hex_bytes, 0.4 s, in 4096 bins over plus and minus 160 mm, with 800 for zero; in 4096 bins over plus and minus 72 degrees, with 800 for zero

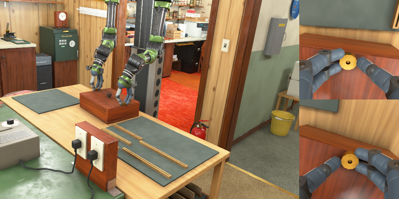R -289 564 1720, 0 100 0, 42 0 91, 20, tips 0 -21 145, 12 17 147, -12 15 147. L -97 563 1506, 0 100 0, -71 0 -70, 19, tips 0 19 145, 12 -15 147, -12 -18 147. Base. Camera 675, 3 34 94, 100 -9 0

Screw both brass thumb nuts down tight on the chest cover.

80780980A7FE800CADFDC80085E7E68007BA7EA8007B37E77F67FC80B801808CDFFE280078D7D380084D7DC8008537DF800800800
